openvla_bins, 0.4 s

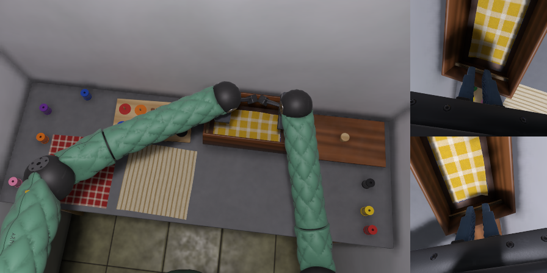R 255 -68 1199, 2 9 100, 12 -99 8, 14. L 60 -91 1205, 2 8 100, -12 99 -8, 14. Camera 1288, 1 -30 -95

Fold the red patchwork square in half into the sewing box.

127 131 124 127 128 128 32 128 130 125 126 128 128 32
